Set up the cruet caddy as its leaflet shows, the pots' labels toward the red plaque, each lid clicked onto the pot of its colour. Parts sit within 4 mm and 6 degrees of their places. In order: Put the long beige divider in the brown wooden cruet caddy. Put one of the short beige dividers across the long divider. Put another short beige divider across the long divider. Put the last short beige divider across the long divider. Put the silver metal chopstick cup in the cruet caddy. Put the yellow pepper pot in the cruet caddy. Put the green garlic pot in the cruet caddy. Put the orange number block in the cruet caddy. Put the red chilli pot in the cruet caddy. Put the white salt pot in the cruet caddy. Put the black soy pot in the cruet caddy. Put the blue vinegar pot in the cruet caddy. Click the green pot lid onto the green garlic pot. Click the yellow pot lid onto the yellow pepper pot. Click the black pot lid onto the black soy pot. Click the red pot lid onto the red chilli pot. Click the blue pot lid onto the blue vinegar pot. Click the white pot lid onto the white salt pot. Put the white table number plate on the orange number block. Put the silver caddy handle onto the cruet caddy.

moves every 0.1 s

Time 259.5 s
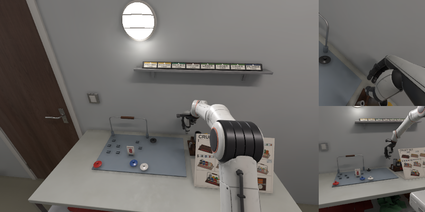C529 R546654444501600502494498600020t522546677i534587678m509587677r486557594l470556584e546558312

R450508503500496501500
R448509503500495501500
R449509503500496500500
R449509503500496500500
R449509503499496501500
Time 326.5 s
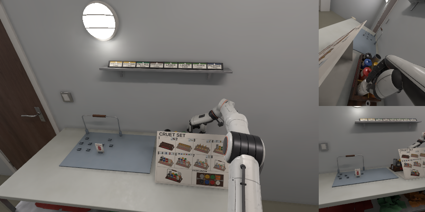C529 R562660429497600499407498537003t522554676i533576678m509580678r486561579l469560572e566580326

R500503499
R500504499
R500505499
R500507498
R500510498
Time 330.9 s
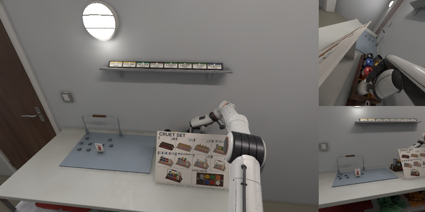C529 R563662429496600503405496531005t522552677i534577678m508580678r486561579l469560572e566580326

Rt500498499i500503499m500503499
Rt500497500i500504500m500503500
Rt500494500i500511500m500507500r500498505l501497503
Rt499494500i500509500m500505500l500498504
Rt499497500i500505500r500496506l501497508
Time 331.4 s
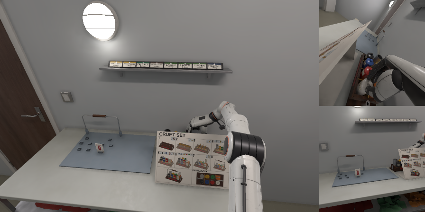C529 R563662429496600503405496531020t522546676i534587678m508588678r486559584l469558576e566580326

Rm501500500r500499507l501499505
hold
Rr500500506l500500502
R500495499r500500503l500500502
R500487501r500500503l500500502
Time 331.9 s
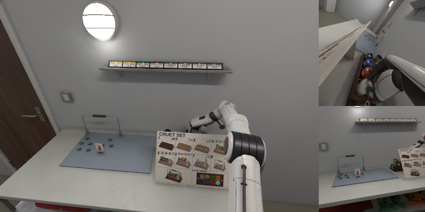C529 R563661429496600503405496531020t521546676i534587678m509587678r486557592l469556582e566580326

R499482507r500500502l501500502
R495484515500502499500l501500502
R489488518500504500500
R481490515500506500500l500499501
R471493509500509500500
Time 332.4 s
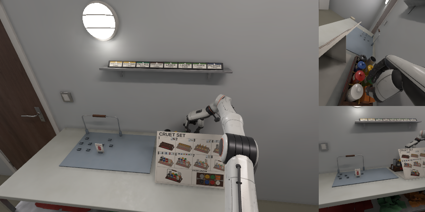C529 R557654437497600503407496538020t521546676i534587678m509587678r486557594l469556584e564585329

R461494503500512500500
R453496497501514500500
R450498491501515500500
R448500488501516500500
R447501487501516500500
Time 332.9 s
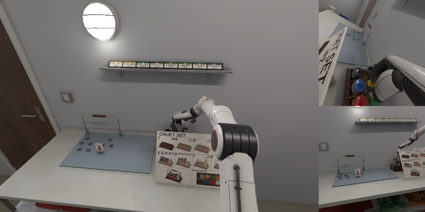C529 R531653435497600503421496562020t521546676i534587678m509587678r486557594l469555584e551566319

R447501487501516500500
R448501487501516500500
R447501486501516500500
R447501486501516500500
R449501487501515500500
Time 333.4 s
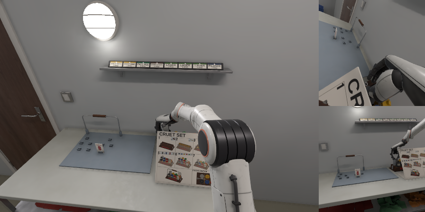C529 R502655429498600504444496583020t521546676i534587678m509587678r486557594l469555584e538554307

R453501488501513500500
R458501489501512500500
R462500490501512500500
R464500491501511500500
R465500491501510500500
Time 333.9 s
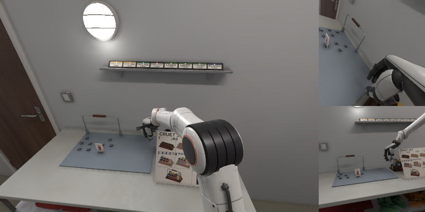C529 R480655424498600505464494593020t521546676i534587678m509587678r486557594l469555584e528552302

R466501491500510500500
R466501491500510500500
R470501492501510500500
R475500493501508500500
R485499496501505500500
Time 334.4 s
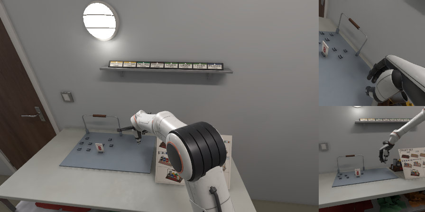C529 R464656421499600506480494598020t521546676i534587678m509587678r486557594l469555584e519553300

hold
R500499499
hold
hold
B500505500
B500517500
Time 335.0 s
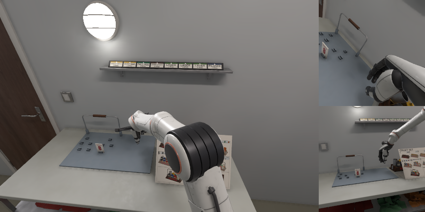C529 R463656421499600506481493598020t521546676i534587678m509587678r486557594l469555584e517553300

B501533500
B501545499
R498500499 B501553499
B501556499
B501556500
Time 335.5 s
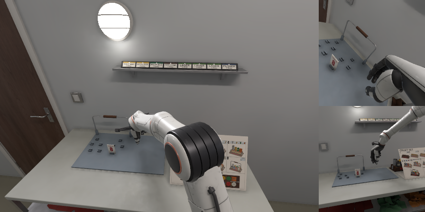C529 R463656421499600506481493598020t521546676i534587678m509587678r486557594l469555584e518553300

B500550500
B500540500
B500527499
B501513500
hold
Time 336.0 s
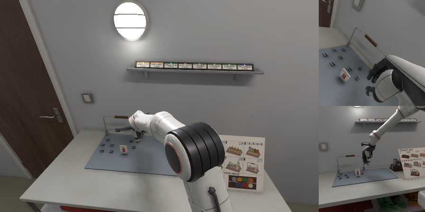C529 R464656421499600506481494598020t521546676i534587678m509587678r486557594l469555584e519553300

hold
hold
hold
hold
hold
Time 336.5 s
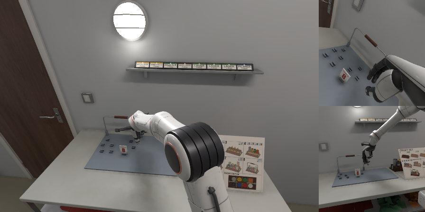C529 R463656421499600506481494598020t521546676i534587678m509587678r486557594l469555584e518553300

hold
R494498498500502500500
R486497497500505500500
R478497497500507500500
R473497496500508500500
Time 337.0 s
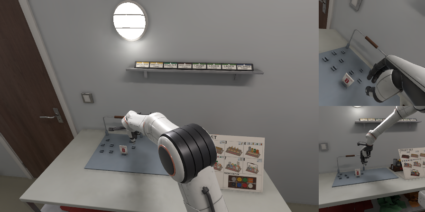C529 R456656420499600506489494599020t521546676i534587678m509587678r486557594l469555584e515555301

R469497495500509499500
R467497495501509499500
R470499496501509500500
R476502497500507500500
R483504497500505500500
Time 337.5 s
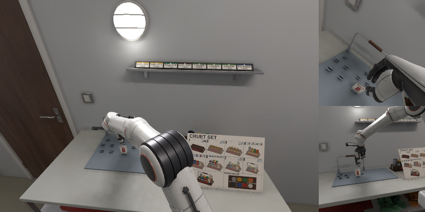C529 R440656418500600506505494600020t521546676i534587678m509587678r486557594l469555584e505561303

R488506497500503500500
R495508498500502500500
R500509499
R501507499
R501503499
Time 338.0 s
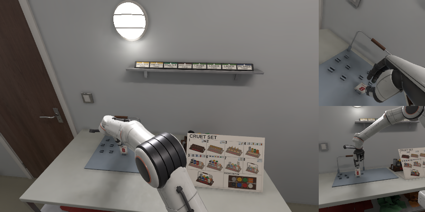C529 R438660418501600506507494600020t521546676i534587678m509587678r486557594l469555584e501564304

R501501499
R501500499
hold
hold
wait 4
R500510498
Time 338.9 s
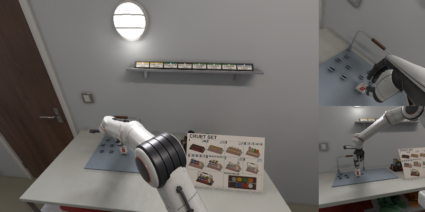C529 R438661418500600506507494600020t521546676i534587678m509587678r486557594l469555584e501565304

R499520498501499500500
R499522498
R500515499
R501507499
hold
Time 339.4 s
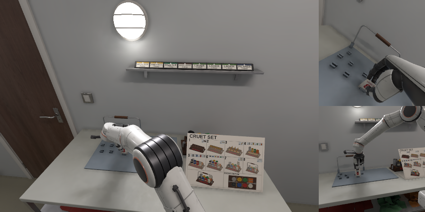C529 R437670418500600506506494600020t521546676i534587678m509587678r486557594l469555584e500567306

hold
hold
Rt500504500i500495500m500495500
R501498499
Ri500495500m500495500
Rt500503500i500495500m500495500
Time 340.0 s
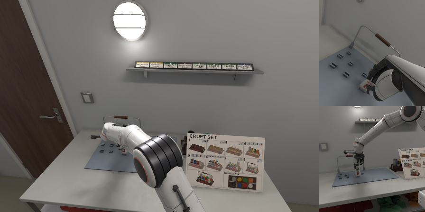C529 R437670418500600507506493600011t521550676i534582678m509582678r486557594l469555584e500567306

Rt500503500i500495500m500495500
Rt500503500i500495500m500495500
Rt500504500i500495500m500495500
Ri500495500m500496500
Rt500501500
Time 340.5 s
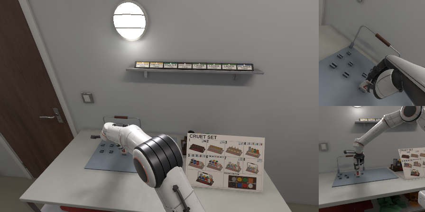C529 R437670418500600507506493600001t521553677i534575679m509575678r486557594l469555584e500567306

Rt501506498i499497498m499497498r500500499l501500499
Rt501514495i498494497m499494496r500500496l501501496
Rt502520492i497492496m499492495
Rt502518494r500500496l501501496
Rt502518494i498491497m499492496r500500496l501501497
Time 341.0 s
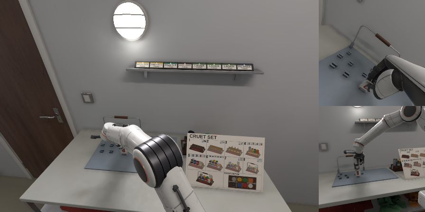C529 R437670418500600507506493600000t521555676i533574678m509574677r486557589l470557579e500567306

Rr500500496l501501497
Rr500501496l500501497
Rr500501496l500501497
hold
R501495498i497491496r499501496l500501497
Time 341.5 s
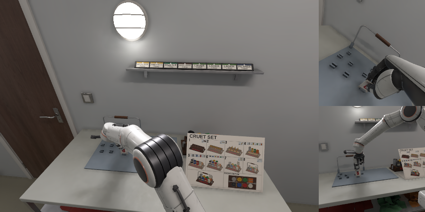C529 R437670418500600507506493600000t521555676i534574678m508574677r486558583l470558575e500567306

R501490498
R500486499
R500484499r500502498l500501499
R501486499
R501492499
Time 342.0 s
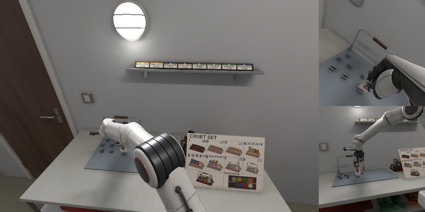C529 R437663418500600507506493600000t521555676i533574678m508574677r486560580l469560572e501565305

Rr499502499
hold
hold
R510497500
R521494501
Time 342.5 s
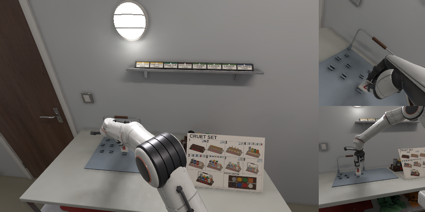C529 R440663418501600507506493600000t521555676i533574678m508574677r485561579l469560572e502565304

R531492503
R538490504
R545490505
R551489506499500500500
R553489506
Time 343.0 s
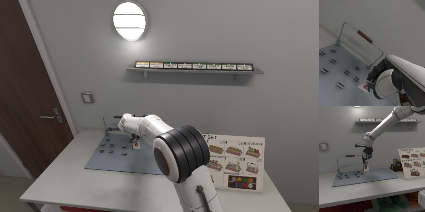C529 R463658421500600506506494600000t521555676i533574678m508574677r485561579l469560572e512557302

R554488506
R554488506
R553488506
R552489506500500499500
R553489506
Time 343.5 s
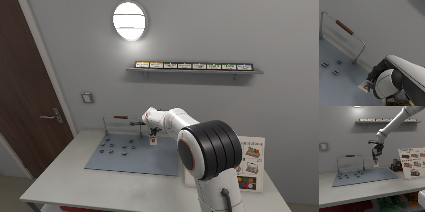C529 R492653425501600506506494600000t521555676i533574678m508574677r485561579l469560572e525550299

R553488506
R553488506
R553489506
R554489507t501518494m500493497
R553489506
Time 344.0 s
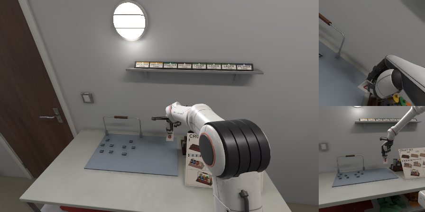C529 R520647429501600506506494600000t521555676i533574678m509574677r485561579l469560572e535547297

R553488506
R554488506501499499500
R553488507
R553489506
R552489506
